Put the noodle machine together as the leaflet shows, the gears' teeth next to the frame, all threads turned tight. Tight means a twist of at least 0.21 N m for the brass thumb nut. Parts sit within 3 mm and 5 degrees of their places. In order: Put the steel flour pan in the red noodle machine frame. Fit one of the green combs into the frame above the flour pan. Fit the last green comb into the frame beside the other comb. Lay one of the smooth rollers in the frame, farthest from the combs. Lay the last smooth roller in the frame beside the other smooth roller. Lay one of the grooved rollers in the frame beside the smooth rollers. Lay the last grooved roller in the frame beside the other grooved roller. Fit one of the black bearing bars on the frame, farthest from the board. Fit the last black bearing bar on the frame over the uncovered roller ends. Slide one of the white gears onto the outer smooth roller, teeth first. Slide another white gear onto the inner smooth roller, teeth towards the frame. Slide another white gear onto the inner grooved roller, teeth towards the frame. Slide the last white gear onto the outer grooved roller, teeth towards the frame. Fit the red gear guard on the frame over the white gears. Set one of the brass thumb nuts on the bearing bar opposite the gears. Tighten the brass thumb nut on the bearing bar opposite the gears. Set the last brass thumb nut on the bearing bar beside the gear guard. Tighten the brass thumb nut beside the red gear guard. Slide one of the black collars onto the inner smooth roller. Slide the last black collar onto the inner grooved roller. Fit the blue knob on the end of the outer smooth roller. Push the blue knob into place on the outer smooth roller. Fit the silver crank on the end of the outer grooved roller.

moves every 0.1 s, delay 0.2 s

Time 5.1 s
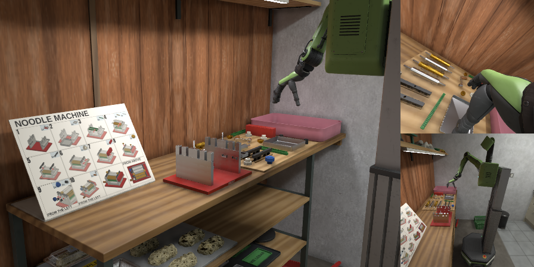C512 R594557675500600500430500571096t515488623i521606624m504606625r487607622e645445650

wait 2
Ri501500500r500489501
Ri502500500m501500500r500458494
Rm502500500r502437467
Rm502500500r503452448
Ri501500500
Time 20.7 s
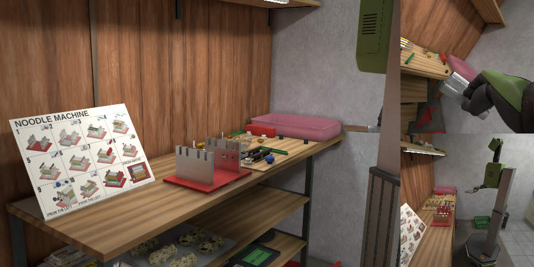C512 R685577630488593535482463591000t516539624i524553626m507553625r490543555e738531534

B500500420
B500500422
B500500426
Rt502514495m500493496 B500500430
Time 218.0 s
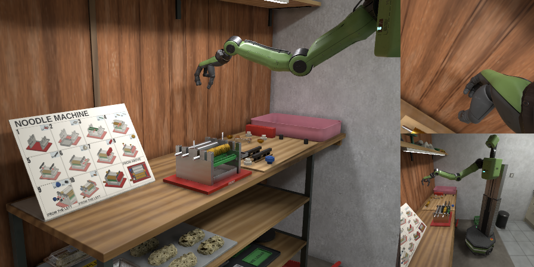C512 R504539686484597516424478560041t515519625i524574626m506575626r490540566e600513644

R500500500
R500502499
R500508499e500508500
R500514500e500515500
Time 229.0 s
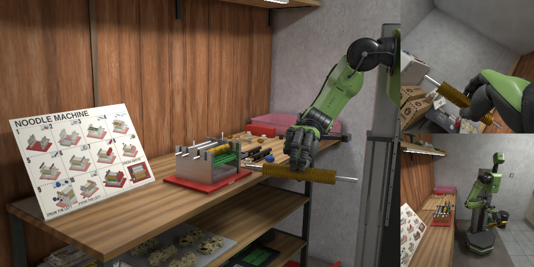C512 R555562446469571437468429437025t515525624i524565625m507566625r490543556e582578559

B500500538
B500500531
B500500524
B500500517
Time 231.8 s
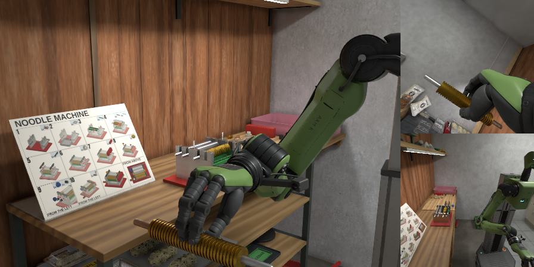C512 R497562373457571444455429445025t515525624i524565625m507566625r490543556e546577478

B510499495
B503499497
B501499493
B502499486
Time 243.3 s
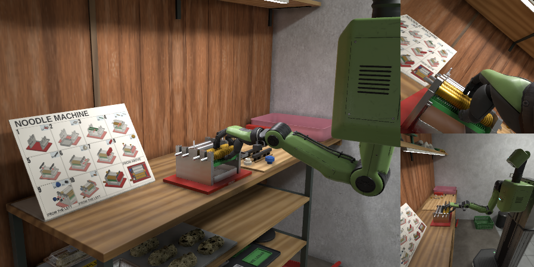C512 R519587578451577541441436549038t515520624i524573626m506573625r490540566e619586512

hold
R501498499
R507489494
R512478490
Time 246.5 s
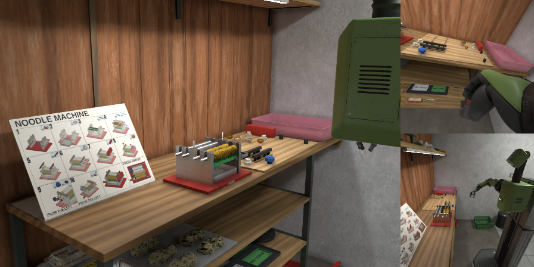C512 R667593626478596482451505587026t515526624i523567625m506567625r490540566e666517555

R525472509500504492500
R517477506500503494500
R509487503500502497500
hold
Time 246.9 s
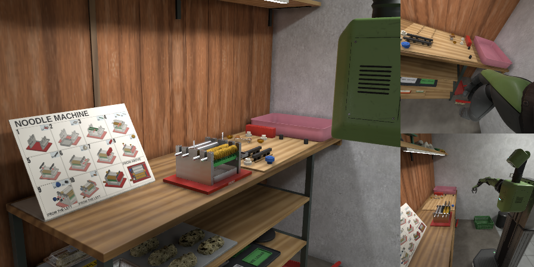C512 R681579631490598483459511591026t515526624i523567625m506567625r490540566e664513557

hold
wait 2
B500500501
B500500507
B500500519
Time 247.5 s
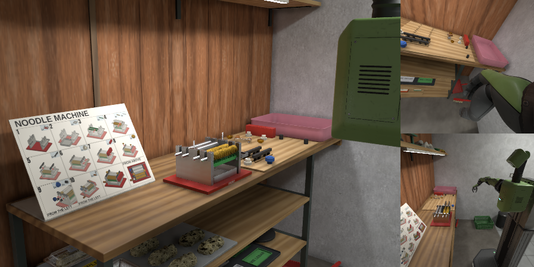C512 R682577631491598483461512591026t515526624i523567625m506567625r490540566e663513558

R499500501 B500500535
R497499501 B500500548
R497499501 B500500559
B500500567
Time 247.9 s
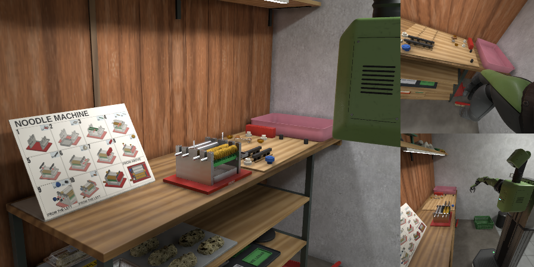C512 R669578636492598483455512588026t515526624i523567625m506567625r490540566e657513561

R499500500 B500500574
B500500577
B500500577
B500500574
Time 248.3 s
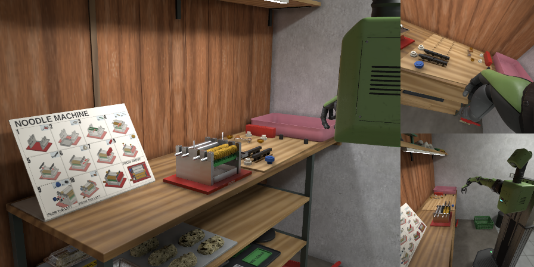C512 R629577646496598481438512577026t515526624i523567625m506567625r490540566e634513569

B500500568
B500500560
B500500550
B500500537
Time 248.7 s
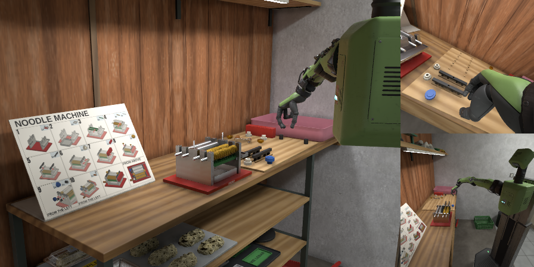C512 R590577647499598481424512564026t515526624i523567625m506567625r490540566e606513573

R502500500 B500500524
hold
R503500500
hold
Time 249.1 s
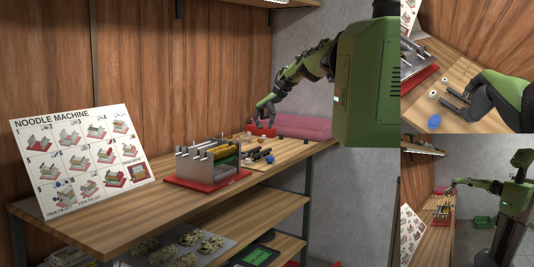C512 R566577644502598481417512555026t515526624i523567625m506567625r490540566e591513572

R501499500
hold
hold
hold
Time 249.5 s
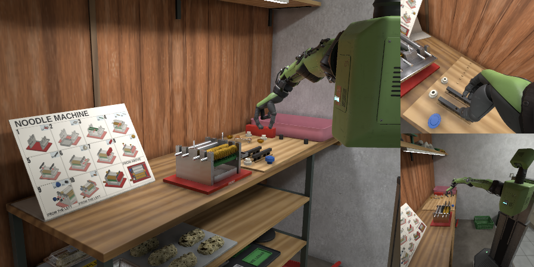C512 R567577644502598481417512555026t515526624i523567625m506567625r490540566e591513572

hold
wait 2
R499513500502500500500
R497526501505501500500
R496535501507501499500
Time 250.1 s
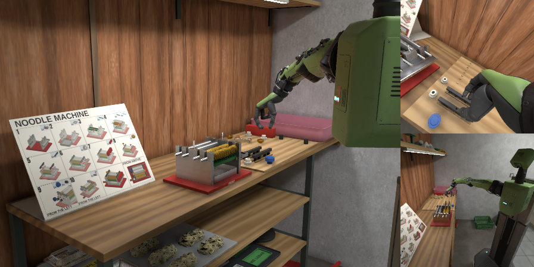C512 R567578644502598481417512555026t515526624i523567625m506567625r490540566e591513572

R496537500508501499500
R497534499508502499500
R497527499507502500500
R499524499507502501500
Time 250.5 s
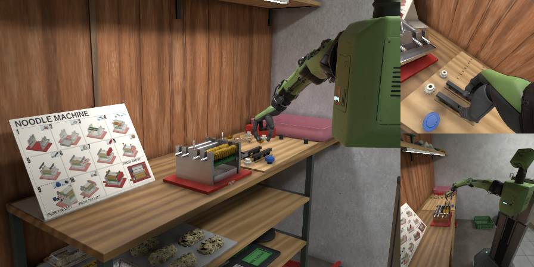C512 R565593645502600491418507557026t515526624i523567625m506567625r490540566e594515572

R500522499506503503500
R501519499505503503500
R501513499504501503500
R500507499
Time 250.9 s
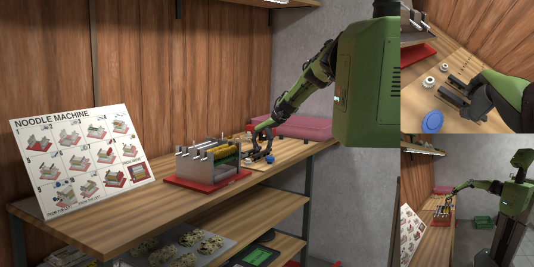C512 R565602645501600499420501560026t515526624i523567625m506567625r490540566e598518571

hold
R500500500500500500500
Rt500504500i500496500m500496500
Ri500495500m500495500
Rt500504500i500495500m500495500
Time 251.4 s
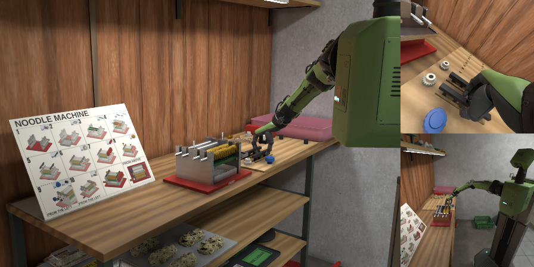C512 R565605645498600503421497561026t515526624i523567625m506567625r490540566e600520570

Rt500504500i500495500m500495500
Ri500495500m500495500
Rt500503500i500494500m500494500
Rt500504501i500494500m500494500
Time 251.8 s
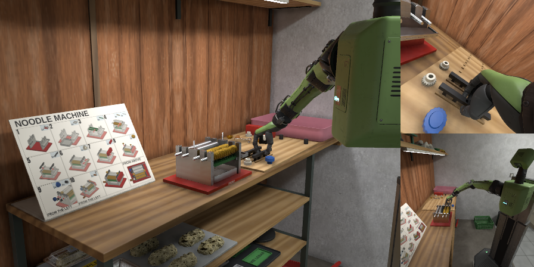C512 R565605645498600503421497561015t515531624i524561626m506561626r490540566e600520570

Rt500502499i500498499m500498499
Rt501509497i499496498m499497497r500500498
Rt501515494i498494497m499494496r500500497
Rt501516494i498493497r500500497
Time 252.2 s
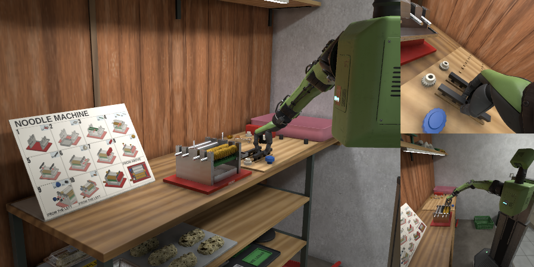C512 R565605645498600503421497561010t515532625i524557626m507557626r490540566e600520570

Rt501515495i499492497m500492497r500500497
Rr500500497
Ri499491497r500500497
Rr500500497
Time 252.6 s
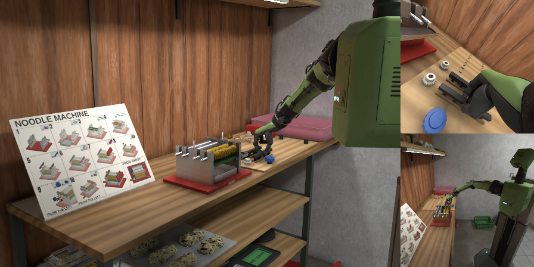C512 R565605645498600503421497561008t515534624i523557625m506558625r490540563e600520570

R500497500
R500487501497499498500r500501497
R499475502494497496500
R499463502491496497500
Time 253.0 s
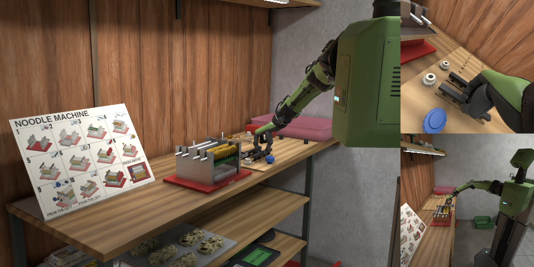C512 R565605645498600502421497561008t515534624i524557625m507557625r490540559e600520570

R499457502491496499500i498492497m499492496r500501499
R500457501492496501500
R501461501494497503500
R501468500496498504500t502514495r500501499
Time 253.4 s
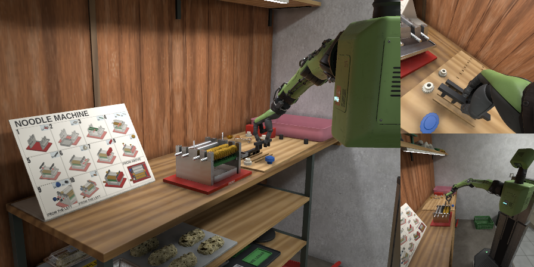C512 R565594645502600493418505557008t515534624i524557625m507557626r490541557e594515572

R501476500497499503500
R500486499
hold
hold
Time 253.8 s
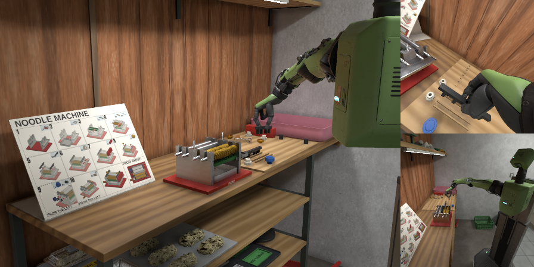C512 R565578646498599485416506553008t515534624i524557625m506557625r490543555e592514572

hold
hold
R486495498501496501500
R471489497502493502500
R456483495503489503500
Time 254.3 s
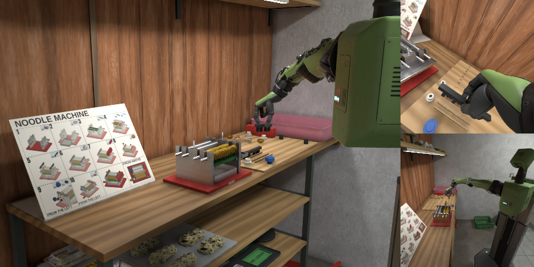C512 R565576645498599484416506553008t516534624i524557625m506557625r490543555e591513572

R448479492504487504500
R438472488505484505500
R433467483506481505500
R430464477507479505500
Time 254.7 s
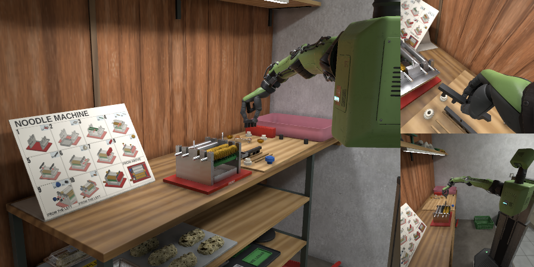C512 R548570644495599488409501541008t516534624i524557625m506557625r490543555e585509573

R431463471507478505500
R433463464507476505500
R436465457507475504500
R442471449507472503500
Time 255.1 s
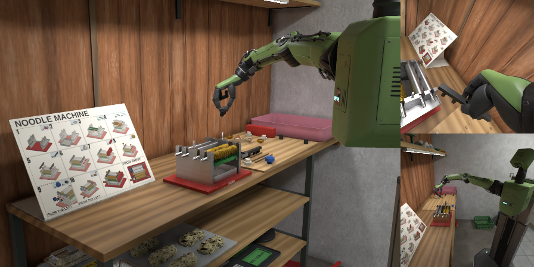C512 R519556635491600495401492512008t516534624i524557625m506557625r490543555e574499572

R449479439506469501500
R462494431503466498500
R476507427501466496500
R493520433497469495500
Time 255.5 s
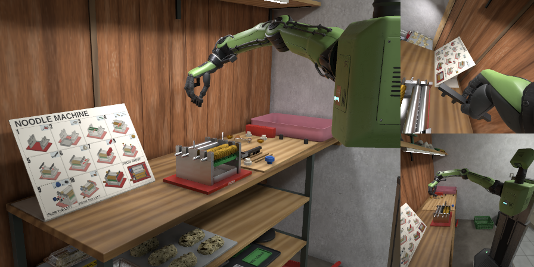C512 R494544614488599501405489470008t516534624i524557625m506557625r490543555e564487568

R506528442495474494500
R515530454494479495500
R517526463493484495500
R516520472494488496500
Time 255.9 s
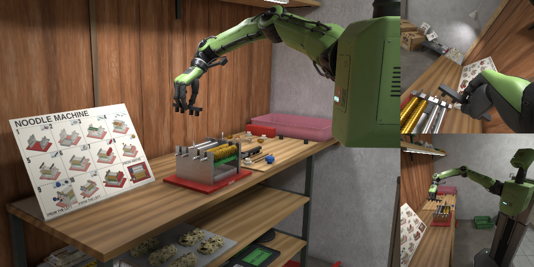C512 R489551586496600496427495432008t516534624i524557625m506557625r490543555e559482564

R513514479495491497500
R507507488
R503502496499499499500
hold
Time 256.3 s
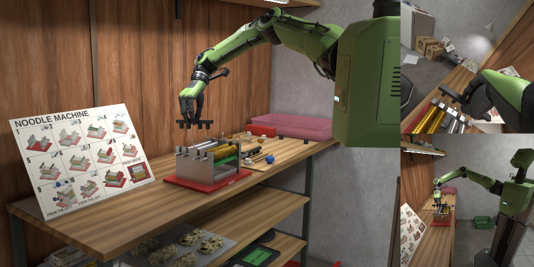C512 R495560573503599488441492419008t516534624i524557625m506557625r490543555e558483565

hold
hold
R499513499502501501500
R499525497504503502500
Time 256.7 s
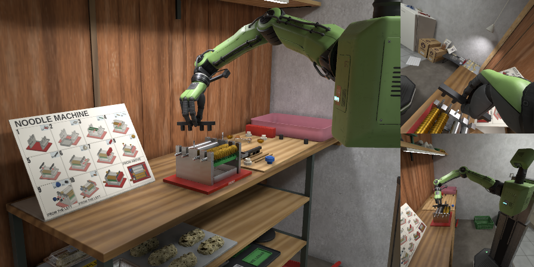C512 R496560572504599487442492419008t516534624i524557625m506557625r490543555e558483565

R499528497504504503500
R499522498504503504500
R499513499502502503500
hold
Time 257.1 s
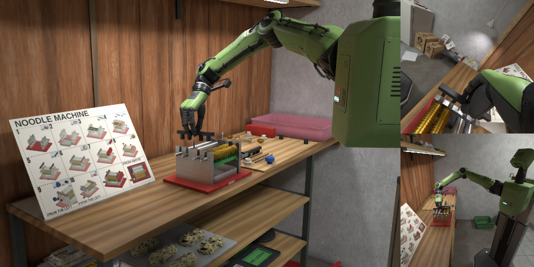C512 R495568572502600491439494421008t516534624i524557625m506557625r490543555e559485566

hold
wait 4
R500500500501500500500
R499501500
R498503500502500500500
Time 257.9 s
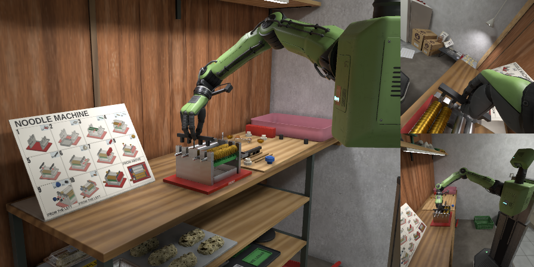C512 R495572572499600493438494422008t516534624i524557625m506557625r490543555e560486566

R499504499502500500500
R499504499502500500500
R500505499
R500505499501500500500
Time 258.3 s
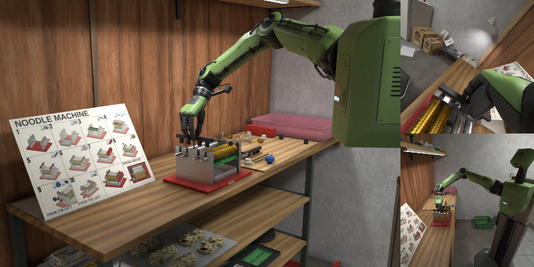C512 R495572572499600495438495422008t516534624i524557625m506557625r490543555e559486566

R500506500502500500500
R500505500
R500505499502500499500t501514496i498491497
R500505499
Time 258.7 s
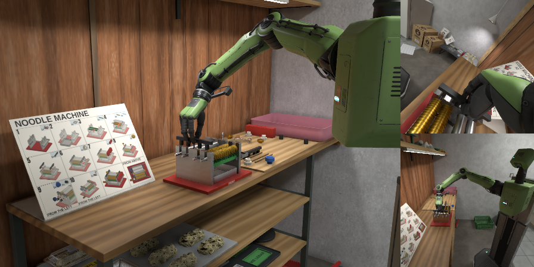C512 R495574571499600497438497422008t516534624i524557625m506557625r490543555e559486566

R500505499502500500500
R500505499502500500500
R500506499
R500505499502501500500
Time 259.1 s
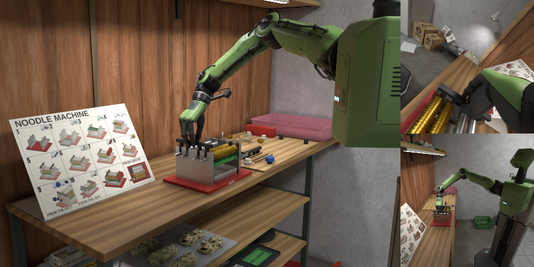C512 R494577571500600500438500421008t515534624i524557625m506557625r490543555e558487565

R500505499502500500500
R500504500
R500502500501500500500
hold
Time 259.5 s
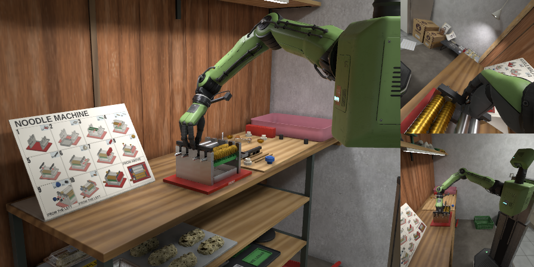C512 R495579571500600502438501422008t515533624i524556625m506557625r490543555e557487565

R500500500
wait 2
Rt501508498i499496499m500497499
Rt500501500i500499500m500499500
Rt500499500i500501500m500501500
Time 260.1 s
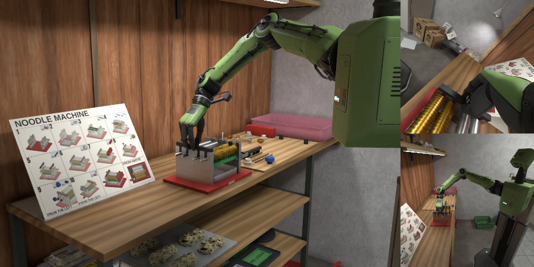C512 R494580571500600503438502422008t515533624i524556625m506557625r490543555e557487565

Rt500497500i500503500m500503500
Rt500497500i500504500m500504500
Rt500497500i500504500m500504500
Rt500499500i500505500m500504500r500499504
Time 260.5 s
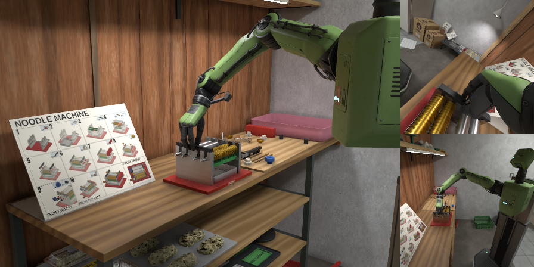C512 R494580571500600503438502422012t515531624i524558626m506559626r490543555e557487565

Rr500499505
Rr500499505
Rr500499505
Rr500499505
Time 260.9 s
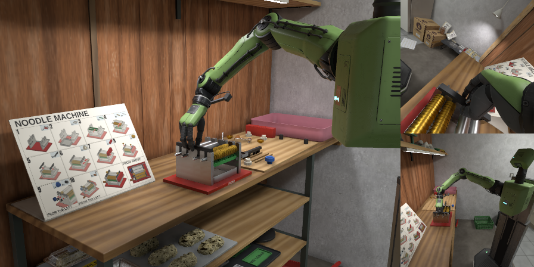C512 R494580571500600503438502422020t515529624i524564626m506564626r490542559e557487565

Rr500499504
hold
hold
R499487500497499499500
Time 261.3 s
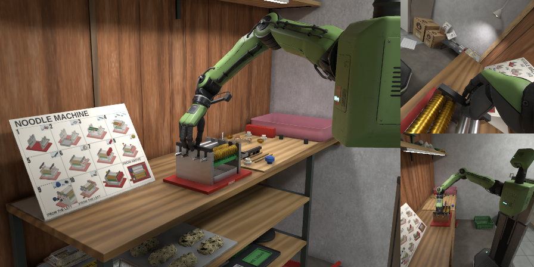C512 R494580571500600503438502422020t515529624i524565626m506564626r490540565e557487565

R499474501493498498500t500497500i500503500m500503500
R500465508492500497500
R503466518493505496500
R508478540496516496500
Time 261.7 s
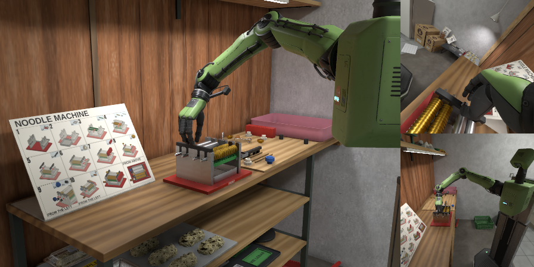C512 R494573572502600497439499421023t515528624i524566626m506566626r490540566e557486565

R515492560499527495500
R523500572500534494500
R530500576501537495500
R537498575502538495500
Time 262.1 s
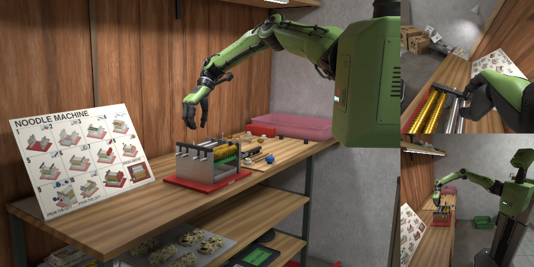C512 R499565590506599491419499441026t515526624i524568626m506567626r490540566e560488567

R543495572502537496500
R548493567502536497500
R552491561502535498500
R552489553502532498500
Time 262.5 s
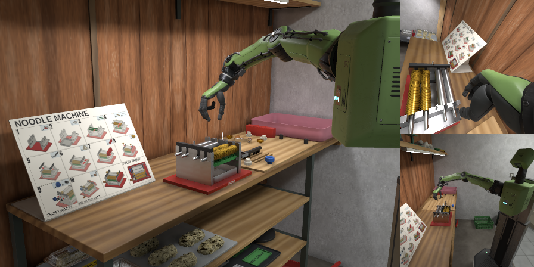C512 R515564621506599488401505491026t515526624i524568626m506567626r490540566e568496570

R549488545503528499500
R543489536503524500500
R537490528503520500500
R529491520502515500500
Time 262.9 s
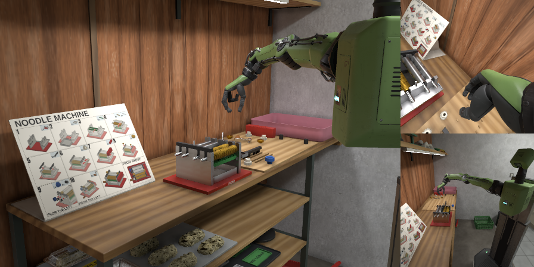C512 R537559642502599489407506535026t515526624i524568626m506567626r490540566e575503572

R522493514502511500500
R513496508501506500500
hold
hold
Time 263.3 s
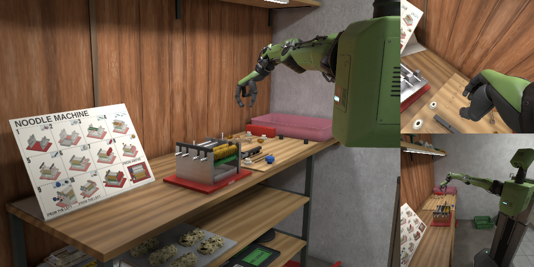C512 R548555650500600491416505554026t515526624i524568626m506567626r490540566e579506572

R499499500500500499500
hold
hold
R500500499 B500500499
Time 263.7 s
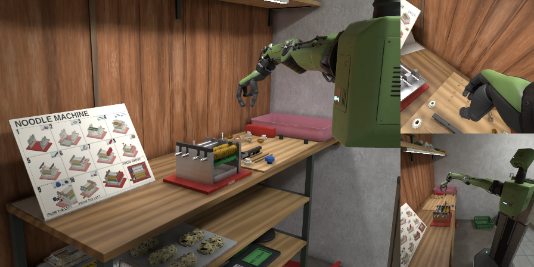C512 R549555650500600491416505554026t515526624i524568626m506567626r490540566e579506572

B500500494
B500500487
B500500485
hold
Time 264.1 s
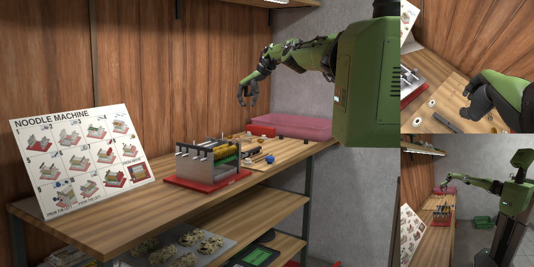C512 R550555651500600491417505555026t515526624i524568626m506567626r490540566e579506572

hold
hold
hold
hold
